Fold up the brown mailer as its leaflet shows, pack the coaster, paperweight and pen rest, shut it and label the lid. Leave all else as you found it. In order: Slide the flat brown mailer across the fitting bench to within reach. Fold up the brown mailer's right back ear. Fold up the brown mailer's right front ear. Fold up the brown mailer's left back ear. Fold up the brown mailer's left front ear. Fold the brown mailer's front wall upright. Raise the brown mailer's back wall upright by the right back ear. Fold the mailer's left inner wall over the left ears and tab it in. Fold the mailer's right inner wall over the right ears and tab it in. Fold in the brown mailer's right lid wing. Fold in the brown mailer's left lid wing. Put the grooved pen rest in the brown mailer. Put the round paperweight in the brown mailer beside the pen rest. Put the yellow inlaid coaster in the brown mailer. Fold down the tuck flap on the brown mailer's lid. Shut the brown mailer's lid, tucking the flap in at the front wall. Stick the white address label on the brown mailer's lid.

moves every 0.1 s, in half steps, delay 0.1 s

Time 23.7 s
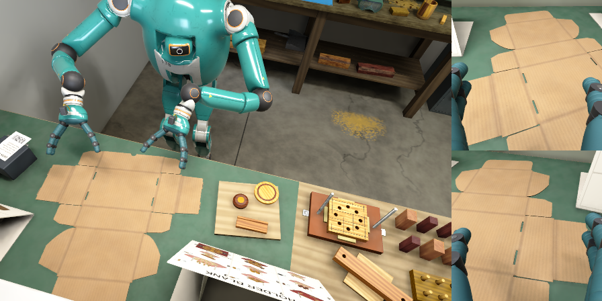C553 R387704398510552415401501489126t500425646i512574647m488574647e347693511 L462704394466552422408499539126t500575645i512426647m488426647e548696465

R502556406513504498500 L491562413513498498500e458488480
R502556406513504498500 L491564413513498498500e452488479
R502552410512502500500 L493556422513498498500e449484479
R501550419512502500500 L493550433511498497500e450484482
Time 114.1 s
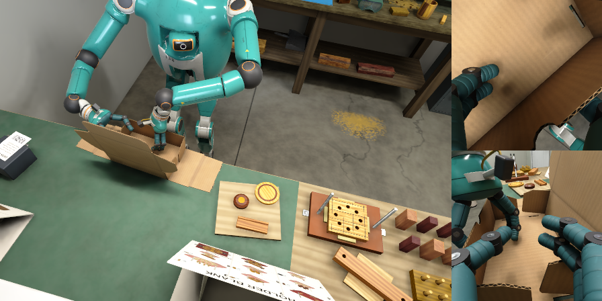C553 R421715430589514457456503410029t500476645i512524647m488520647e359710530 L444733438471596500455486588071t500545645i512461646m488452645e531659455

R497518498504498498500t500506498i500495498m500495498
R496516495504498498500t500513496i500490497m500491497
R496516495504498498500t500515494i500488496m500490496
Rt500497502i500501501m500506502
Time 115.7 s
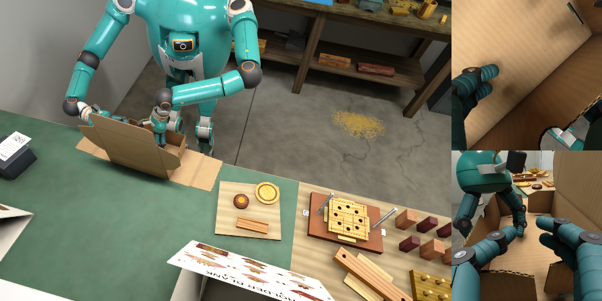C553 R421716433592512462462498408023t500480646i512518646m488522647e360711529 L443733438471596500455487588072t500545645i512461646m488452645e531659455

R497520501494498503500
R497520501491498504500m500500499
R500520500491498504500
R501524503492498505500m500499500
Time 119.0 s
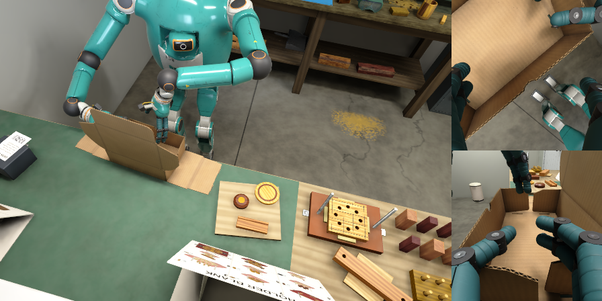C553 R421718434592513463464493407022t500479646i512518646m488518647e361711530 L448711439470595502453484587126t500572646i512428647m488428646e537648455

Rm500503500
Rt500499500
hold
Rt500499500
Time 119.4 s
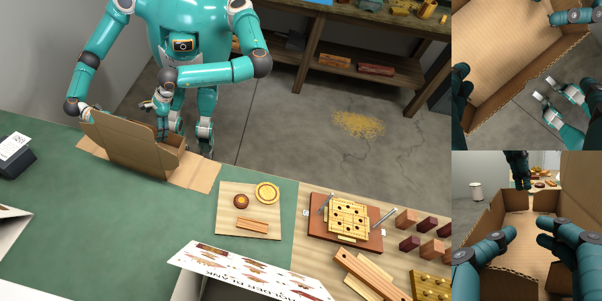C553 R421718434592513463464493407022t500480646i512518646m488519646e361712530 L448710439470595502453484587126t500572646i512428647m488429647e538647455

L498504499
hold
L498504499
hold
Rm500502501
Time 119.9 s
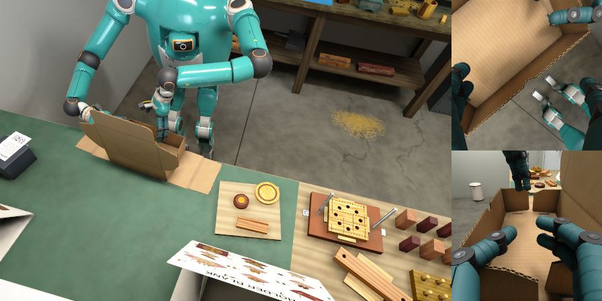C553 R421718434592513463464493407022t500480645i512518646m488519646e361712530 L448711439470595502453484587126t500572646i512428647m488429647e538648455

Rt500501501i500499501m500500501 L500502496t500498500i500502500m500502500
Rt500504500i500496500m500496500 L520500482495494504500t500490500i500511500m500511500
R498530499t500504500i500496500m500495500 L547498460489488510500t500489500i500512500m500512500
R499528497499500497500t500508497i500494498m500494498 L571498442484482516500t500490500i500511500m500511500
R499528497501500498500t500516493i500487495m500488495 L587498428479476520500t500493500i500511500m500511500
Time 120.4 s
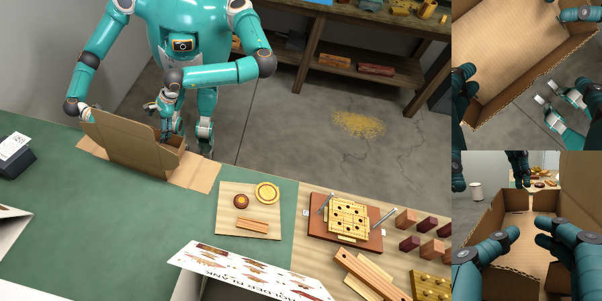C553 R421718434592513463464493407014t500484645i512516646m488515646e361712530 L453711435467594496450486585109t500564646i512438647m488438647e544648457

R498526499501502498500t500518491i500485494m500486494 L592500422475472522500t500495500i500511500m500511500e601500541
R498526499t500510496i500491497m500493498 L591502421474468524500t500495500i500511500m500511500
R498524499t500500501i500498501m500499501 L584514420471466525500t500494500i500510500m500510500
Rt500496503i500502502m500503502 L578532416471466525500t500493500i500504500m500504500
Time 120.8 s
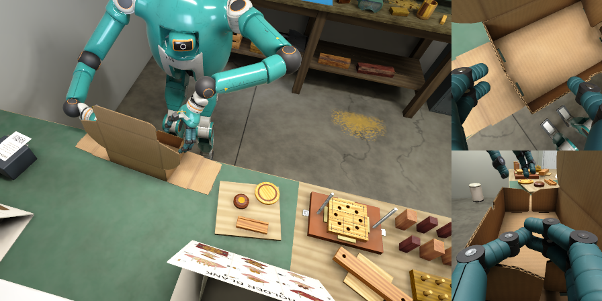C553 R421719434592513463464494407000t500497640i512505642m488505642e361711530 L472710418455585471435491575089t500556646i512450647m488450647e566648465

Rt500494503i500504502m500504502 L557548411472468523500t500492500i500504500m500504500
Rt500494503i500504502m500505502 L534560406474470520500i500500499m500500499
Rt500494502i500505501m500505502 L504568410483480513500t500498500i500505500m500506500e470568487
Rt500495502i500504501m500506502 L482570417t500501499i500501500m500501500
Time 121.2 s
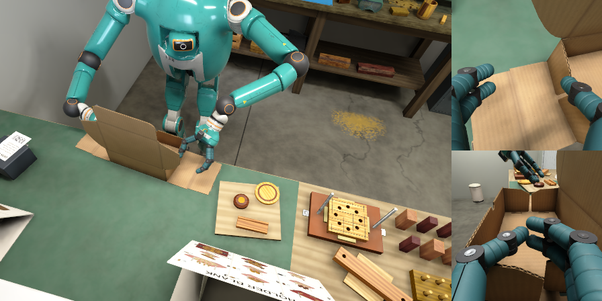C553 R421718434592513463464494407000t500493643i512508645m488506644e361711530 L485719399453568444420493559075t500548646i512455647m488456647e574660471

Rt500495502 L476558442t500497499i500501500
Rm500506502 L484544472t500495500i500504500m500504500
Rt500496501i500501501 L492534490t500485499i500511499m500511499
Ri500501501 L495526497t500499500i500499500m500499500
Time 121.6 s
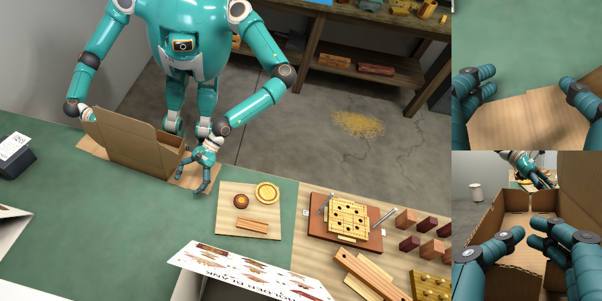C553 R421718434592513463464494407003t500489645i512512646m488507645e361712529 L483731387453565440418493556071t500546645i512458647m488458647e564668467

L499516509t500502500
Ri500501500m500505501 L507508520i500494500
L511506525503496499500m500495500
L511506525503492499500
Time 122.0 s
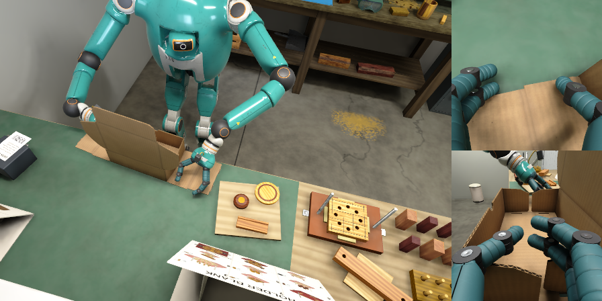C553 R421718434592513463464494407006t500488645i512513647m488508645e361712529 L483734389453565440418493557068t500543646i512458647m488459647e565671468

L511506525502490501500m500497500
L512506523502490501500e518510513
L512506523503490499500e516506512
L512506523503492499500e513508513
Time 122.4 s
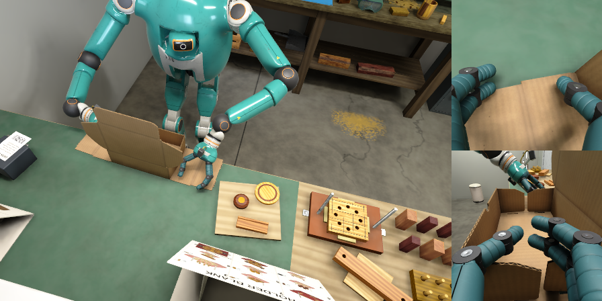C553 R421718434592513463464494407006t500488645i512513646m488508645e361712529 L485734394457565437414493551070t500544646i512457646m488455646e569674471

L509506519502492501500m500501500
L507504516
L510488515500498500500m500502500e517508515
L518468517497500498500
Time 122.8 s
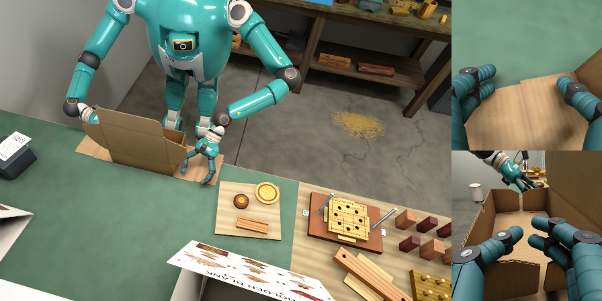C553 R421718434592513463464494407006t500487645i512513646m488508645e361711529 L488734398460565435412493547071t500544646i512457646m488455646e572675474

L537468540488504493500
L552486570480510486500
L559498586475512483500e571508577
L561500589472514484500e569518592
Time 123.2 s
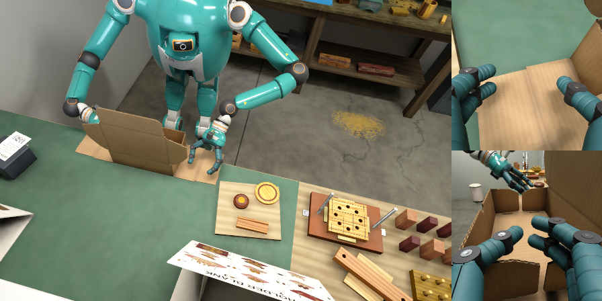C553 R421718434592513463464494407006t500487645i512513646m488508645e361711529 L495728408462561431414503550070t500544646i512457646m488456646e582674482

L563506586471514483500e564512596
L562514583468514479500e557502592
L551522567470512480500e541512584
L540528547474508485500e525532580
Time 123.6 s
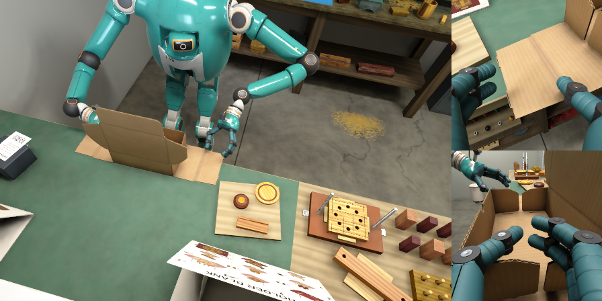C553 R421718434592513463464494407006t500487645i512513646m488509645e361712529 L509729428462550422421526556070t500544646i512457646m488456646e596676502

L524520523484504491500e512530554
L509512508e504514521
Le500504504
L498502496500500500500
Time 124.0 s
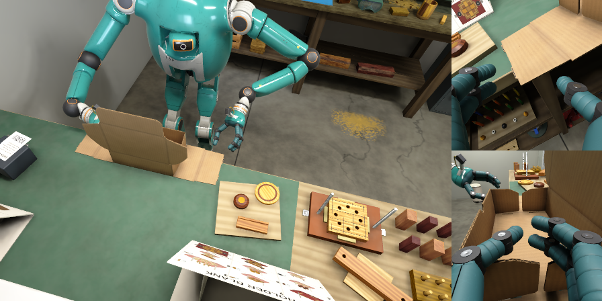C553 R421718434592513463464494407007t500487645i512513646m488509645e361712529 L515732435462543418426539555070t500544646i512457646m488456646e600680513

L499502497
L499504497
L499522490503504495500
L498544480503510490500
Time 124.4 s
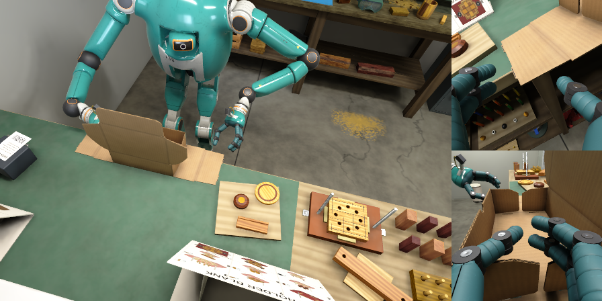C553 R421718434592513463464494407007t500487645i512513646m488509645e361711529 L515732435462543418426539555070t500544646i512457646m488456646e600681514

R498528499497500501500 L490536457500506493500
R498530499496500500500 L484510433499498497500
R500530500496500500500 L484474444507492511500e486490457
R499532502496500500500 L488442472519490527500
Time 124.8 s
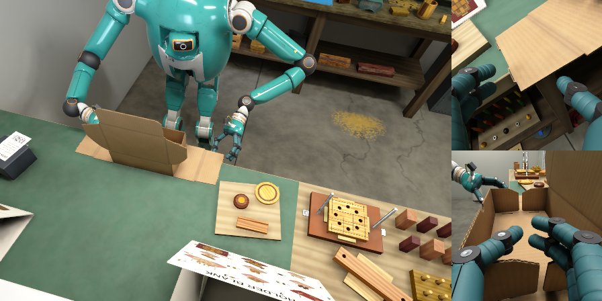C553 R421718434592513463464493407007t500487645i512513646m488509645e361711529 L513738426462545420430542557070t500544646i512457646m488456646e596685508

R499532502495500501500 L486426492523492528500
L473424498518498520500
L460434502516504512500
L451440501514508508500
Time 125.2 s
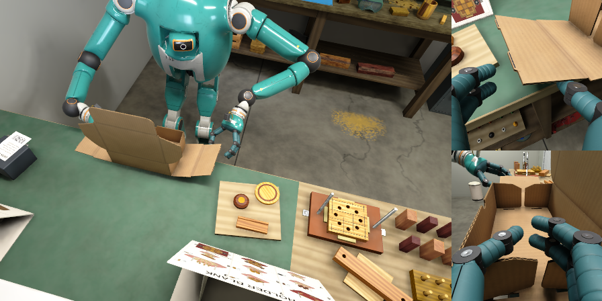C553 R421718434592513463464491407007t500488645i512513646m488510645e361711529 L510724423458549424421521557070t500544646i512457646m488456646e597674502

L441448502512508503500e481464454
L435456504513508498500
L429466502515506495500t500501500
L425478502515500495500
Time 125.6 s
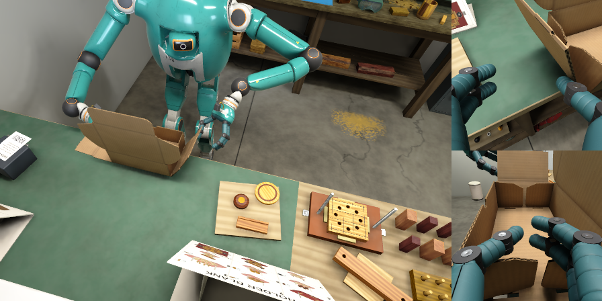C553 R421718433592513463464491407007t500488645i512513646m488510645e361711529 L497712424452555431424513563069t500543646i512457646m488456646e593666492

L422490498516494493500t500502500
L421500495518488490500e415528424
R498532503 L432508490518482490500e411526431
L447516487514478492500t500506500e418526447
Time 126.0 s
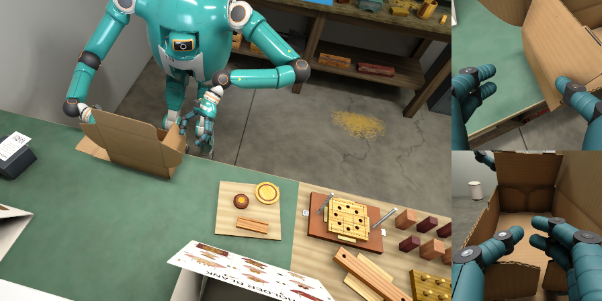C553 R421718433592513463464491407007t500488645i512513646m488510645e361711529 L481709424458565437422510562066t500540645i512457646m488456646e578671477

L469516489510482494500t500508500
L488510493t500508500
Lt500507500
Lt500507500
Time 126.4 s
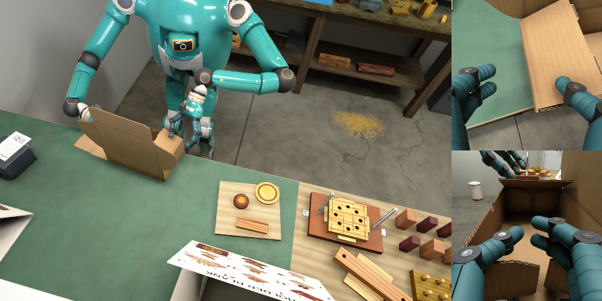C553 R421718434592513463464491407007t500488645i512513646m488511646e361711529 L474711422468572438416509554068t500542645i512457646m488457646e566674469

hold
hold
Lt500504501
hold
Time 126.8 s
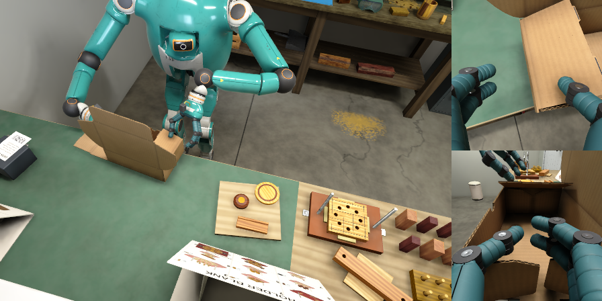C553 R421718434592513463464491407007t500488645i512513646m488511646e361712529 L474711422468572438416509553071t500545645i512457646m488457646e566675469

Lt500497501i500505500m500505500
L498506496504500498500t500496500
L496510495510500494500i500505500m500505500
L497514494514500492500t500496500i500505500m500505500
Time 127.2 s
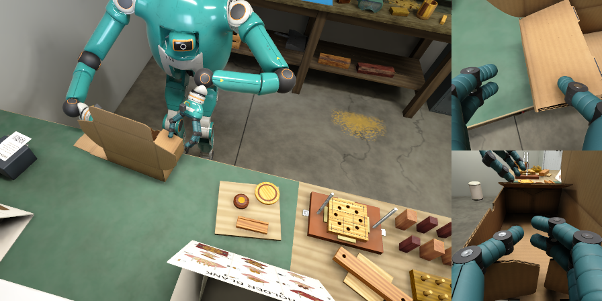C553 R421718434592513463464491407007t500488645i512513646m488511646e361712529 L474711423468572439416509554067t500544646i512460646m488460646e566675469

L498516492515500490500t500495500i500505500m500505500
L498516492515500490500t500495500i500505500m500505500
L498516492515500490500t500495500i500505500m500505500
L497516494515500490500t500495500i500505500m500505500
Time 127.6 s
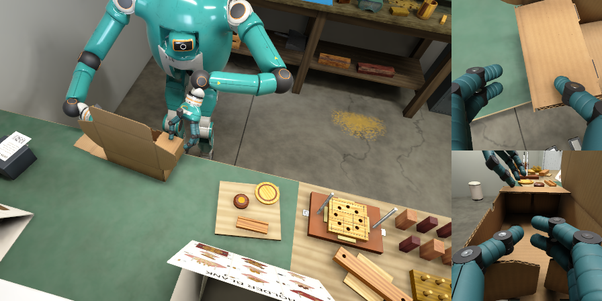C553 R421718434592513463464491407007t500488645i512513646m488511646e361712529 L473714422472580447417507555058t500540646i512466646m488465647e563673467

L497516494515500490500t500495500i500505500m500505500
L497516494514500492500t500495500i500505500m500505500
L497518494517498491500t500495500i500505500m500505500
L499526495519490491500t500495500i500505500m500505500
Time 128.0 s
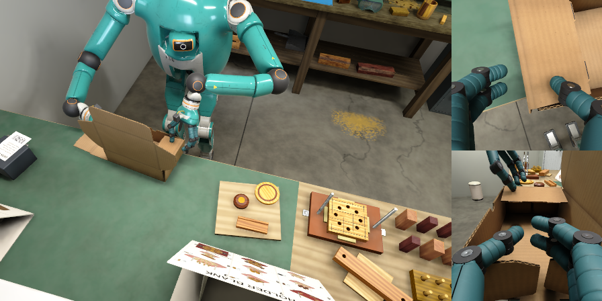C553 R421718434592513463464491407007t500488645i512513646m488511646e361711529 L473717422477587457418506556048t500535645i512471647m488470647e559672465

L500534496522484490500t500495500i500505500m500505500
Rt500497501 L501538494525482489500t500495500i500505500m500505500
L501536494524482491500t500500501i500505500m500505500e467502490
L503532495518484492500t500501500i500505500m500505500
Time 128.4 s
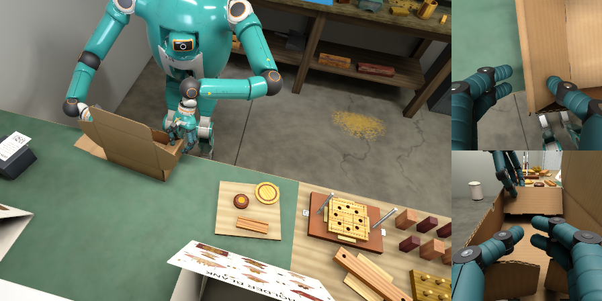C553 R421718434592513463464491407007t500488645i512513646m488511646e361711529 L473722422486595471413502549038t500531645i512477646m488476647e552673462

L505528496514488492500i500505500m500505500
L505528496512492495500i500505500m500505500
L503524495508494498500t500499500i500505500m500505500
L503520495506494497500t500499500i500505500m500505500
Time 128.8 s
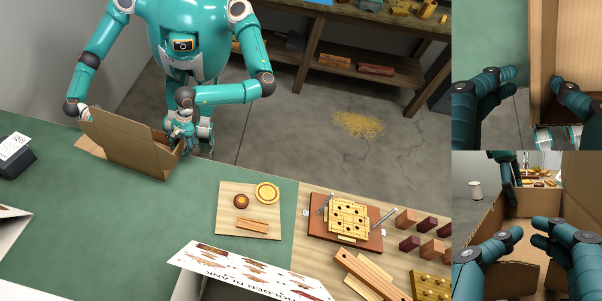C553 R421718434592513463464491407008t500488645i512513646m488511646e361711529 L473728422492598482409500541036t500534646i512482646m488481647e547674461

L502516497i500505500m500505500
L502508497501498498500t500499500i500505500m500505500
Lt500499500i500505500m500505500
Lt500499500i500505500m500505500
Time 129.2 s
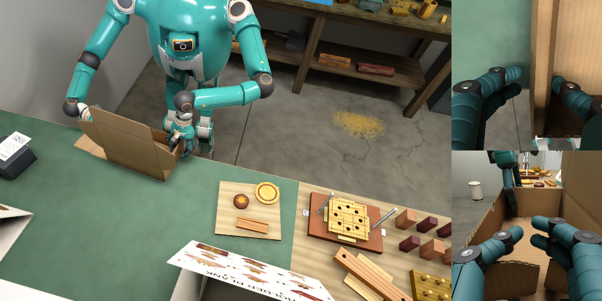C553 R421718434592513463464491407008t500488645i512513646m488511646e361711529 L474730422493599485408500538032t500536646i512488647m488487647e546675461

L500502496t500499500i500505500m500505500
Lt500499500i500505500m500505500
Li500501500m500501500
Lt500490498i500505497m500505497
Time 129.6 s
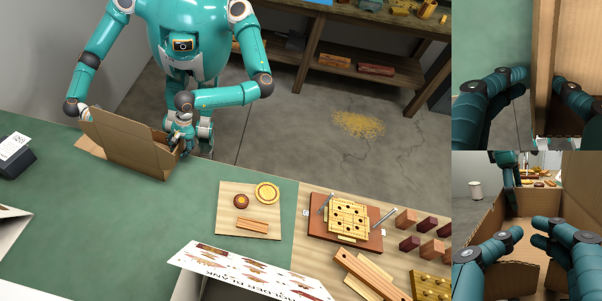C553 R421718434592513463464491407008t500488645i512513646m488511646e361711529 L474730422494599485408500538027t500537646i512493647m488492647e546675461

L499500497t500481495i500510494m500510494
Lt500472492i500516491m500516491
Lt500474492
Lt500474492i500515493m500513494
